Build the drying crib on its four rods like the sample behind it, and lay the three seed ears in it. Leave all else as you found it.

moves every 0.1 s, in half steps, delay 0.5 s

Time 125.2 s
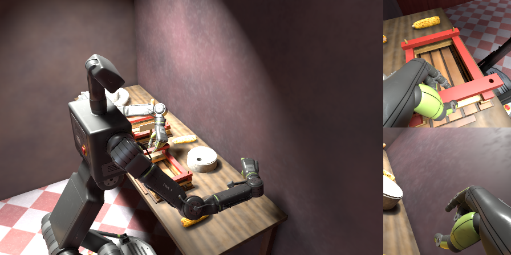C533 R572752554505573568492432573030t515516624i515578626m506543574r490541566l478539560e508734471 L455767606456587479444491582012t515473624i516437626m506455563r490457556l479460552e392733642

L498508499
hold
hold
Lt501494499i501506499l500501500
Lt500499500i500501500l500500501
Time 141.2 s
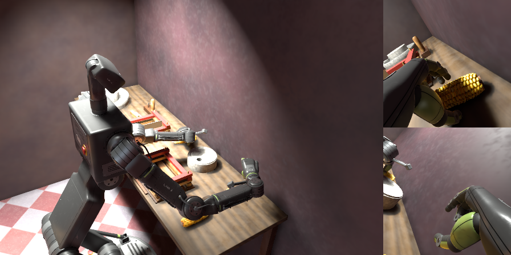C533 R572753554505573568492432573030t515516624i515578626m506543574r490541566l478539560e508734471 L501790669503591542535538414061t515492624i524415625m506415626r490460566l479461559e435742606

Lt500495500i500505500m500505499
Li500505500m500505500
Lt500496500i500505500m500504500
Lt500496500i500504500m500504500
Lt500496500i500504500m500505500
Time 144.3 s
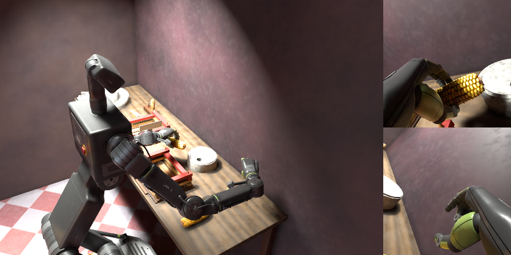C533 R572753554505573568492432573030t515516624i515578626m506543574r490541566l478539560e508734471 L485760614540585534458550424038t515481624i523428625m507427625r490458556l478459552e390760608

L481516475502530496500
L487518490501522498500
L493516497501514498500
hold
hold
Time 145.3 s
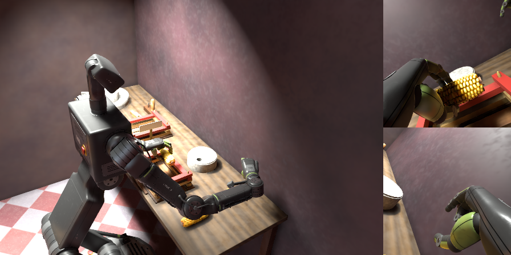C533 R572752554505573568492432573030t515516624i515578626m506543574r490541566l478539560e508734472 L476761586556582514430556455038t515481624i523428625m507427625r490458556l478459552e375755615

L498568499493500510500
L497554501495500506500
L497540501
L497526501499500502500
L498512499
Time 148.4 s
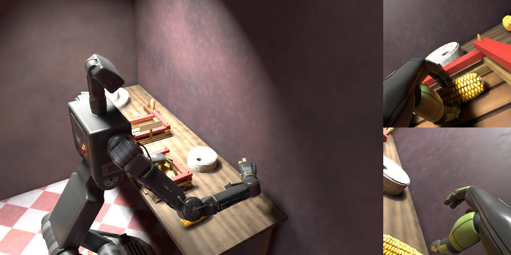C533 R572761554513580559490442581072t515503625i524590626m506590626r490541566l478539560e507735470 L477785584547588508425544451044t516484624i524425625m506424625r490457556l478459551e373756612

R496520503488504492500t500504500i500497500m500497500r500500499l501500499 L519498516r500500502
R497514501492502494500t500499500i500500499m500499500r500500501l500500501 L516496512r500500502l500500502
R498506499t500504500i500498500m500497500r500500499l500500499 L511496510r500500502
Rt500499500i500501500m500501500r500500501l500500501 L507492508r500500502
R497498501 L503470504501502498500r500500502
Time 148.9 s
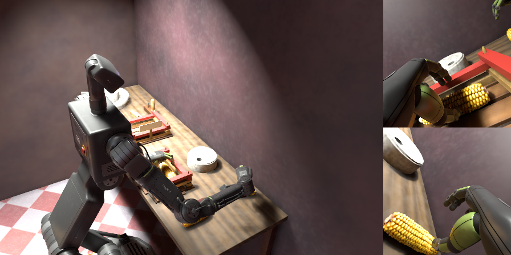C533 R572772554525586544490458590063t515508625i524587626m506586626r490541566l479539559e505737469 L478780585554583513429553454052t515487624i524420625m506420625r490460562l479461557e372756612

L499444506503504499500l500499501
L502438529507514499500e507472554
L505440555513524500500e501446587
L510450578513524500500e490430595
L512458592512520499500e483422587
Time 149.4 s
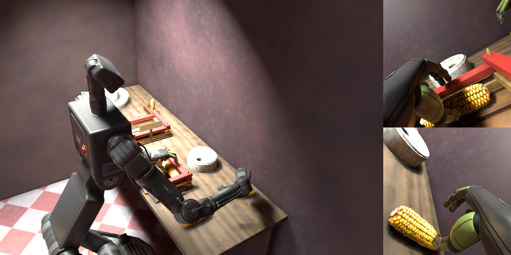C533 R572775554529587539490462592060t515510625i524585625m506584626r490540566l479539559e504737468 L482779588555583513429554455052t515487624i524420625m506420625r490460565l478462559e375756613

L512468596510518498500e479422576
L512472596508516497500e477424562
L513474599508516497500e478426551
L513476599511518496500e480430542
L513478599512520494500
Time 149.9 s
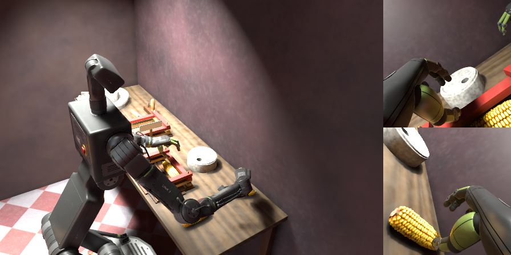C533 R572775554529587539490462592062t515508625i524586625m506585626r490540566l479539560e505737468 L485764601557581512423558472052t515487624i524420625m506420625r490460566l478461560e375746629

L514478597511520496500
L514478597509520495500
L512478596510520494500
L511480589510520494500
L511480580509518495500
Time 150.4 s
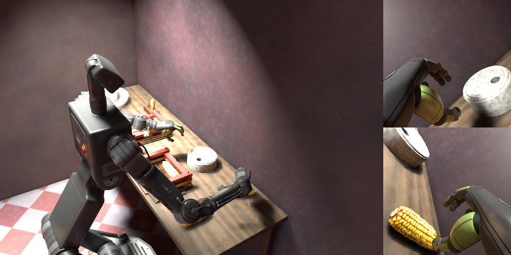C533 R572775554529587539490462592062t515508625i524586625m506585626r490540566l479539560e504737468 L489757628561579509422561490052t515487624i524420625m506420625r490460566l478461560e370726645

L508484562506512496500
L506488543504508495500
L502492519
L500494504
hold
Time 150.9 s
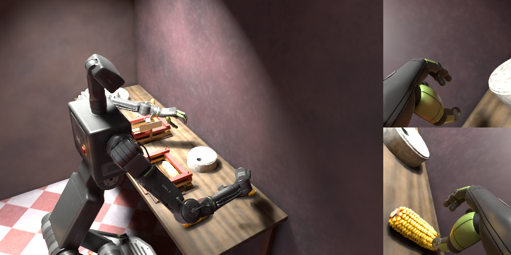C533 R572775554529587539490462592062t515508625i524586625m506585626r490540566l479539560e504737468 L493751654566575505425565510052t515487624i524420625m506420625r490460566l478461560e370714651

hold
hold
hold
L500498496
hold
hold
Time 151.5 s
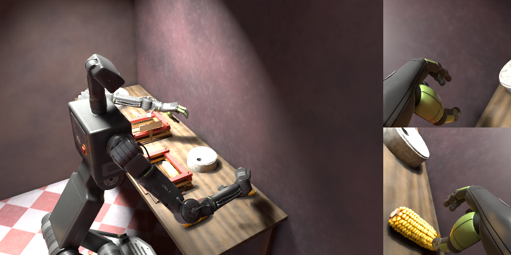C533 R572775554529587539490462592062t515508625i524586625m506585626r490540566l479539560e504737468 L494749662567574503427566515052t515487624i524420625m506420625r490460566l478461560e373712652

hold
R499518497
R500540496
R499550497
R499546497
R499542497
R499534497
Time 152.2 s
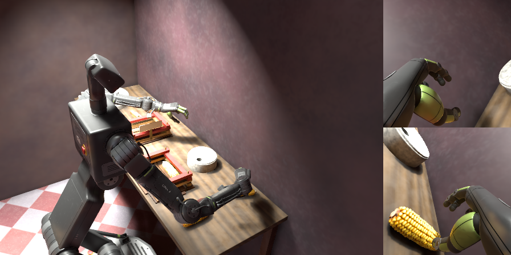C533 R572775554529587539490462592062t515508625i524586625m506585626r490540566l479539560e504737468 L494750661567574503427566515052t515487624i524420625m506420625r490460566l478461560e373713652

R498518499
hold
hold
hold
hold
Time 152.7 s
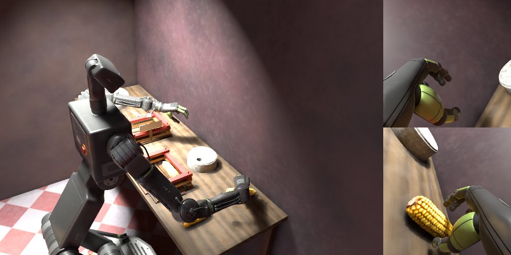C533 R572787554529587539490462592062t515508625i524586625m506585626r490540566l479539560e502741473 L494750661567574503427566515052t515487624i524420625m506420625r490460566l478461560e373713652

Rt500503500i500495500m500495500
hold
Ri500495500m500495500
Rt500503500i500495500m500494500
Ri500495500m500494500
Rt500503500i500495500m500494500
Rt500503500i500495500m500494500
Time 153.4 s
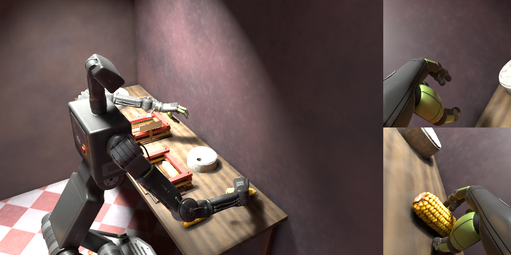C533 R572790554529587539490462592059t515509625i524583625m506583626r490540566l479539560e502741474 L494750661567574503427566515052t515487624i524420625m506420625r490460566l478461560e373713652

Rt500504500i500495500m500494500
Rt500504500i500495500m500494500
Rt500505500i500498500m500500499
Rt500503499m500498499l500500499
Rt500509498i499496499m500495498r500500498l500501498
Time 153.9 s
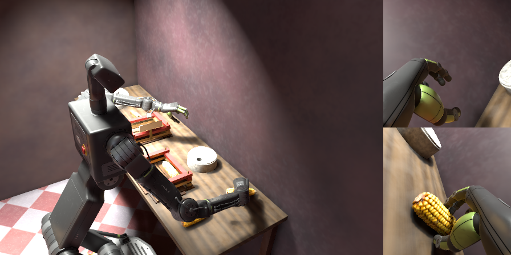C533 R572790554529587539490462592047t515513625i524576625m506575626r490540566l479539560e502741474 L494750661567574503427566515052t515487624i524420625m506420625r490460566l478461560e373713652

Rt501513498i499493499m500492498r500500497l501500497
Rt501515498i499492499m500491498l501501497
R498482499i499492499r500500497
R498454499r500500497l501500497e511484477
R497442496500508500500t501515497l500500498e506484463
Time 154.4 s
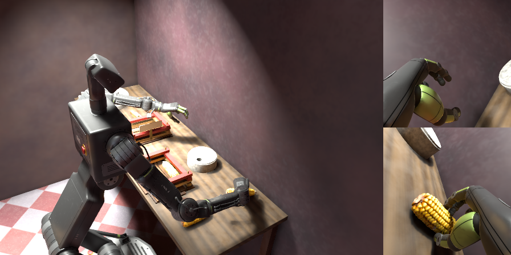C533 R572790554529587539490462592041t515516625i524573626m506572625r490540566l479539560e502741474 L494750661567574503427566515052t515487624i524420625m506420625r490460566l478461560e373713652

R494452493504524500500i500493498r500500497l500500498e492494456
R489464490507532499500l500500498
R486466487507536499500
R481466484507536499500r500501497l500501498
R474464481509534500500
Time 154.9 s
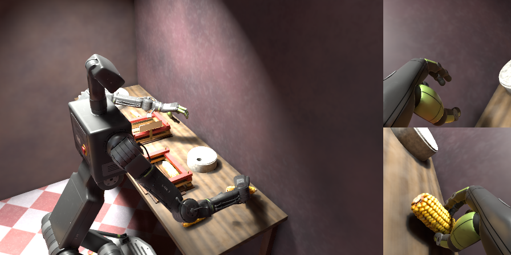C533 R572784554529588539490463592039t515517625i523571626m506570626r490540562l479540556e503740472 L494750661567574503427566515052t515487624i524420625m506420625r490460566l478461560e373713652

R467462476509534500500
R464460469507534499500r500501498l500501499
R460458463506536496500
R458456458506536496500
R456458453505538498500r500502499
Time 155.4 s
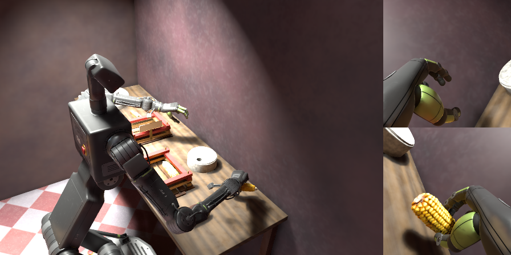C533 R569775550541586532518458589039t515517624i524571625m506570626r490541558l479540553e499738458 L494750661567574503427566515052t515487624i524420625m506420625r490460566l478461560e373713652

R456462453504538497500
R457466455504536495500
R461468461504536495500
R463472465504536497500
R466474469504534497500
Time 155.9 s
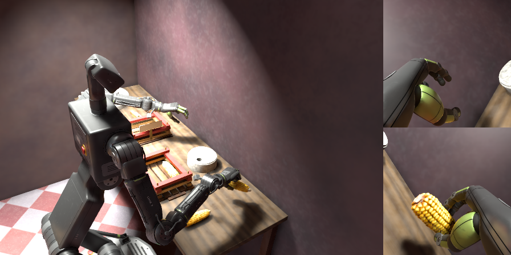C533 R559764541551583523544452576039t515517624i524571625m506570626r490542556l478541551e480750454 L494750661567574503427566515052t515487624i524420625m506420625r490460566l478461560e373713652

R473478474502528496500
R479484479501520498500e463510531
R487490485501514498500e482504514
R494494493e493502506
hold
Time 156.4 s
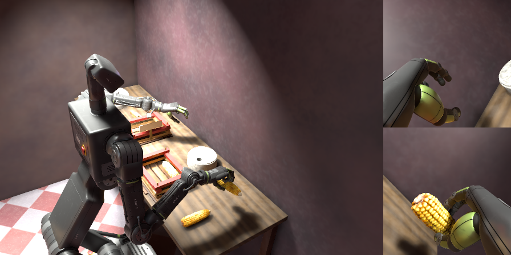C533 R549755529560580508564447555039t515517624i524571625m506570626r490543556l478541551e457761464 L494750661567574503427566515052t515487624i524420625m506420625r490460566l478461560e373713652

R498498499
L499498497
B499502500
B497508500
B494517500
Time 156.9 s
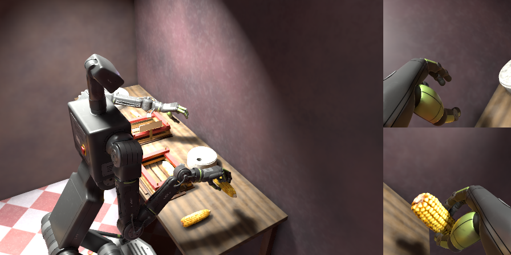C533 R545752525562579500570445545039t515517624i524571625m506570626r490543556l478541551e448763471 L494750662567574503427566515052t515487624i524420625m506420625r490460566l478461560e373713652

B490526500
B486535500
B484542500
B482548500
L500498500500502500500 B479553500
B478557500
